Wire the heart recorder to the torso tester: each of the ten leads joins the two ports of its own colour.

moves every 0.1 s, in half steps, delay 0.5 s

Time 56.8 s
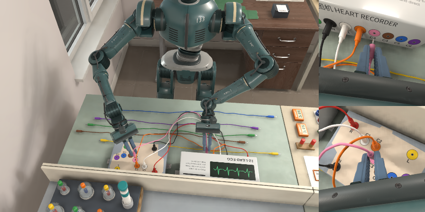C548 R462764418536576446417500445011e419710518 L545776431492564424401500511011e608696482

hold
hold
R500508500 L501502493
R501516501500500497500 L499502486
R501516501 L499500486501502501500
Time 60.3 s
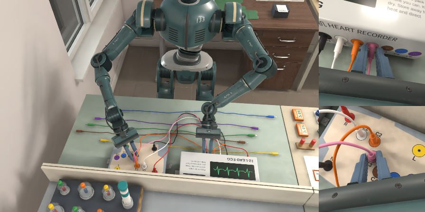C548 R462772419536576447417501445018e421713518 L544776424491565424401500512018e606694481

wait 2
R496484504 L503488506
R492466509 L506476514500498500500
R480446519502498504500 L517462526500488500500
R466438531505494510500 L530460533500474500500
R443434545512488522500 L544462535500462500500
R423440560520482534500 L554472533500454500500
R410458566526478543500e470442518 L558482529500450500500
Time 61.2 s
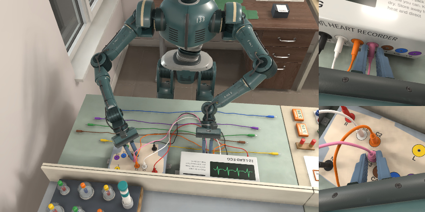C548 R462771419536576447417501445018e421712519 L545776424491565424401500512018e607694481

R403476568529476548513 L556490527500448500513
R402494565529476548500 L556496524500450500500
R404504564529478548500 L556500524499450499500
R401514564529478548500 L558502523499448499500
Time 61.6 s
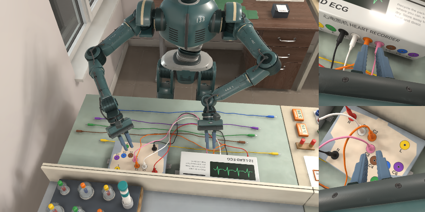C548 R455759425532581451419496441018e414705523 L550768430503565424400500496018e610690482

R404520561529476548500 L553506522500448500500e493512499
R405528557529476548500 L553510522500448500500
R409532555529476548500e497494503 L552512520500450500500
R412536552529476548500e499494501 L552516520500450500500
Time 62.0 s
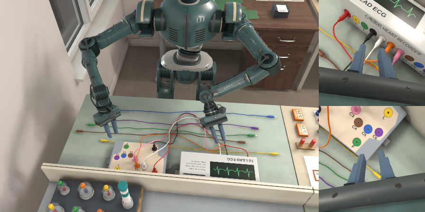C548 R436752439510595471433485427030e408695527 L562765436530565430408500461030e610692482

R416538548529476548500e503506497 L549518520500450500500
R418546545529478548500e507518493 L545524519500450500500
R425550540528478547500e509522490 L539526517500450500500
R439552534525478541500 L532530516500454500500
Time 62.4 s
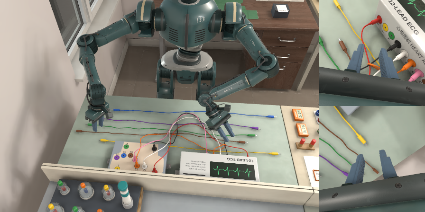C548 R416756452480597490452481414031e407693529 L574766440553564445429500430031e609695482

R456550525521482536500 L523530513500462500500
R472544515515486528500 L513526509500472500500
R486534506509490519500 L507522504500480500500
R494520503505496510500 L503512503
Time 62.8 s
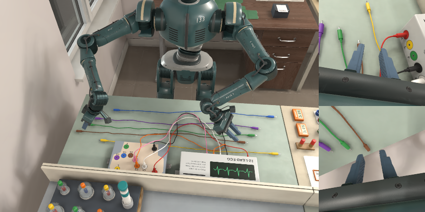C548 R396766463444583505476489404031e407695528 L585771445571565471463500407031e609701483

hold
R500500500500500500500
hold
hold
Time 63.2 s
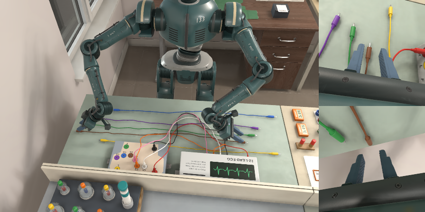C548 R388775468427568508488498401031e410699526 L590776447576564489486500401031e607705484

hold
R492510500500502500487 L506512500500506500487
R483520501 L510522498500510500500
R486528501 L508530500500508500500
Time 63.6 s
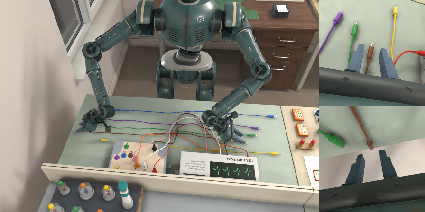C548 R387777468424564508490500400031e411701525 L590777447576564492490500401031e606707484

R496528499 L503528500
R500522500 L500522500
R500512500 L499512499
hold
L500504500
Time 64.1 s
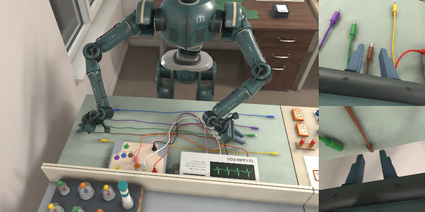C548 R385780468424564508489500401031e412702524 L591780447576564489485500401031e606707484

hold
R500504503501500499482 L500504500500500500483
hold
hold
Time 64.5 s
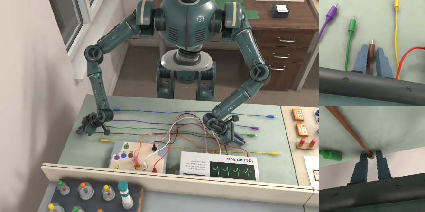C548 R385783468424564508490500401018e413705523 L591784447576564488485500401018e605710485

hold
hold
hold
R504488501 L497490500
R511470499 L489476501501502501500
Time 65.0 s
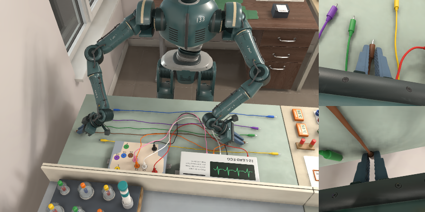C548 R385783468424564508490500401010e413705523 L591784447576564488485500401011e605710485

R521442492499502499500 L477456501500508500500
R533426487495504493500e487460502 L463446502500516500500
R554416476488510481500e487454502 L449446499500532500500
R575418466482518467500e492458500 L439456496500544500500
R584428458475522456500e494470500 L437468494501550499500
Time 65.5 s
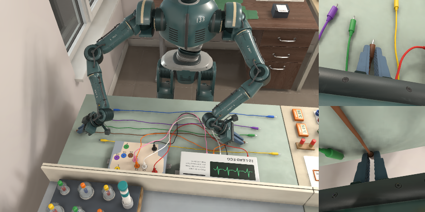C548 R385782468424564508490500401010e413704524 L591783447576564488485500401010e605709485

R589444454472524453500e499476499 L437480494501550499500
R591458451471524452500 L437488491500550500500
R590470449471524452500 L439494490500550500500e485478492
R588480448472524450500 L439498490500552500500
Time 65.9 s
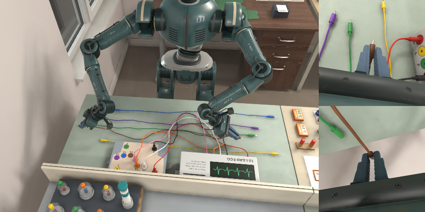C548 R394767464431572507485495401010e410697525 L582772447572564475468500405010e606704483

R584486450471524452500 L439500490500550500500
R583492448471524452500 L440504489501550501500
R583498448471524452500 L443506486500550500500
R581504447469524450500 L443510483500552500500
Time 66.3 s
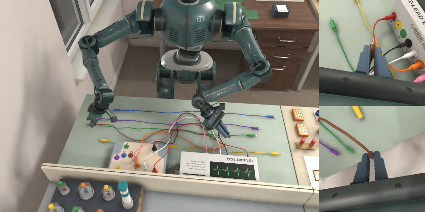C548 R413755454459591500465484408011e410692524 L569768446559564451437500423010e603700482

R580508448469524450500e500524506 L441514481500552500500
R577516448471522452500 L444516478500550500500
R573526450471522452500 L446518473500550500500
R562536453473520456500 L456522468500546500500
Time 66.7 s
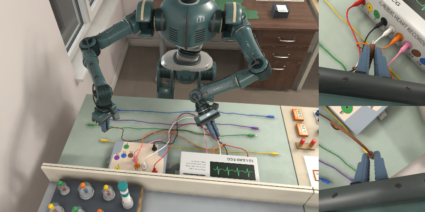C548 R433752442496598482441483421011e411695523 L555769443535564432411500455010e601695480

R546540461477518463500 L464522465500538500500
R531542475485512475500 L476520467501526501500
R519538485491508486500 L485516472501514501500e507518504
R507524493 L495508485e512520505
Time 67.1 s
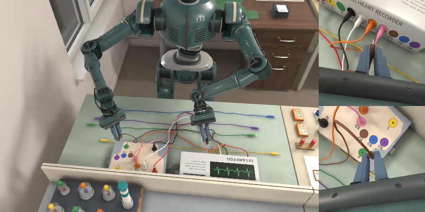C548 R447755432521591463426490434011e411699524 L545771440512564424401500485010e600694480

R501510499 L500502494500502500500
hold
L500500500
R500502500
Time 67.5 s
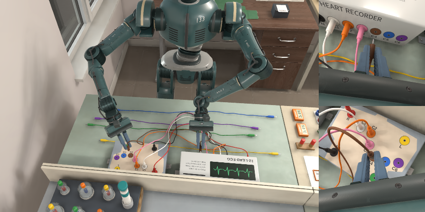C548 R456763425536577447417500444011e414709525 L537776432492565424401500510010e601695480

R500508500499500499500 L500500492
R500514500 L499500486500502500500
R500516500499500499500 L498500485
R501512501 L499500489
R501510501 L498500490
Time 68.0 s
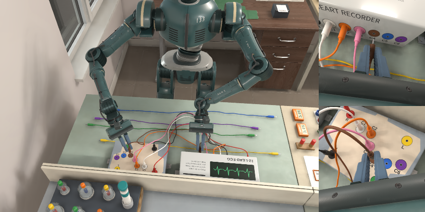C548 R456765425536577447417500445011e414710525 L537776432492564424401500511010e602697481

R500510500 L498498490
R500514500 L498500487
R500514500 L498500487
R500514500501500501500 L499498489499500501500
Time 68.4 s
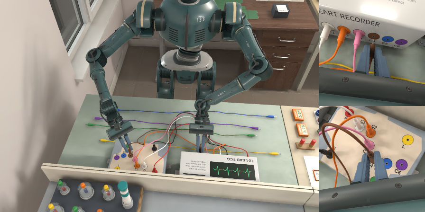C548 R456767425536576446417500445011e415711525 L537777429491565424401500512010e602697481

R500516500 L498498487
L498498487497500500500
hold
hold
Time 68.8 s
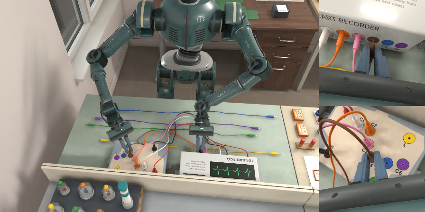C548 R456769425536576446417500445011e415712525 L537776427491565424401500512010e601697481

R500518500504500501500 L499498486
R500528503 L498498479496500502500
R500538503506500503500 L497496470494500500500
R500546503507498504500 L497496465493500502500
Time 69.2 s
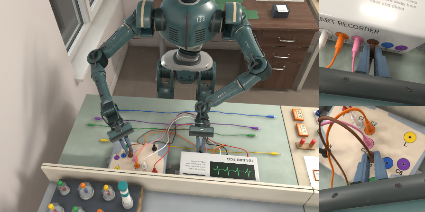C548 R456770425536576446417500445011e415713525 L537777426491565424401500512010e601697481

R500546503 L496496466
Re508502491 L497496473494500500500
R500532503506500503500 L498496479
R500522503504500501500 L498496485497500500500
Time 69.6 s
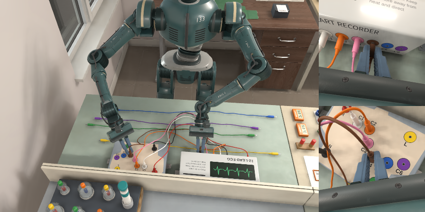C548 R456771425536576446417500445011e416713525 L537777426491564424401500512010e601697481

R501512501503500500500 L498498490
R501504501503500500510 L498498496500500500510
R501502501503500500507 L500498497500500500508
hold
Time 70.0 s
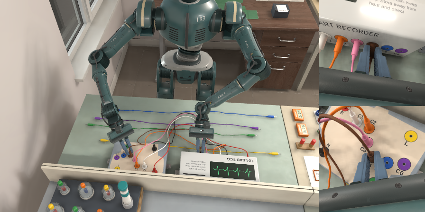C548 R456772425536576446417499444011e417714524 L537777425491564424401500512010e600697481

R500496500
hold
hold
hold
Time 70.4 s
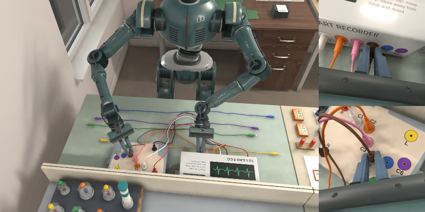C548 R456772425536576446417500444017e416713525 L537776424491564424401500512013e601697480

hold
hold
R496484504 L503492511
R492466509 L508480521500498500500
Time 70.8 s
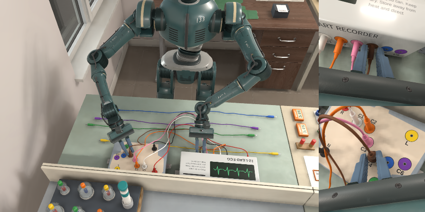C548 R456772425536576446417500445018e416713524 L537776424491564424401500512018e601697480

R485442516500498503500 L524468533500488500500
R479430526503496506500 L541466541500476500500
R460420544512490519500 L561470543500462500500
R443424562520484532500 L574474543500454500500e520492505
R432442571526480543500 L581482542500450500500e522498506
R427468574529476548513 L585488540500448500513e519502506
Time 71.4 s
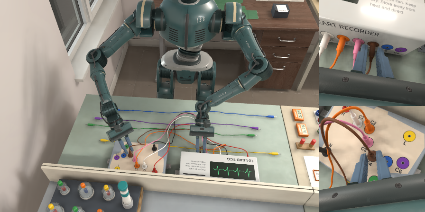C548 R455769426536576446417500445018e414711526 L537774426491564424401500512018e602696481

R425488573531476550500 L585496537500448500500
R424502571529476548500 L582500535500448500500
R424514571531476550500 L582504535500448500500
R427522568531476550500e495482506 L581504533500448500500
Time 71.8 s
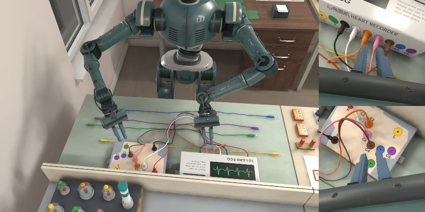C548 R446751436527586457422493438018e406699531 L551767436512564424401500484018e609693482

R428530564531476550500 L579508532500448500500
R431536561529476548500 L578510530501448499500
R433544558529476548500 L575514531501448499500
R436548555529476548500 L571518529500448500500
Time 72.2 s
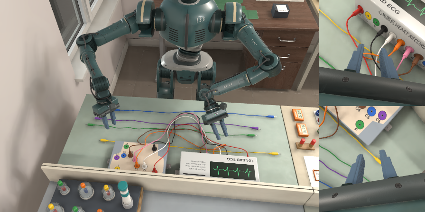C548 R433749449504597475436483425031e404695533 L566766442536564432412499453031e612694483

R440554551529476548500 L566522528500450500500
R446558548529476548500 L561524526500450500500
R454562539526480543500 L549528523500454500500e505516507
R464558527521482536500 L536528517500462500500
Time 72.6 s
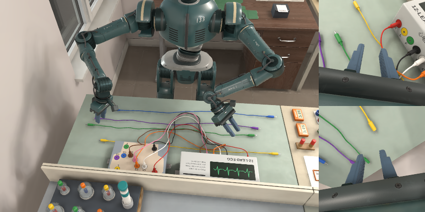C548 R418755463472596494457482412031e403693535 L583767449558564450435500424031e617698486

R478550515515486528500 L520526510500472500500
R490538508511490518500 L510522507500480500500
R497522503505496510500 L504512504500490500500
hold
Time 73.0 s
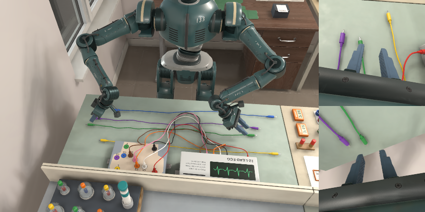C548 R404767475437578506480492402031e405698533 L599772455573564478471500404031e621703489

hold
R500500500
R499502499500500500487 L501502499500500500487
R492510500 L507510498500496500500
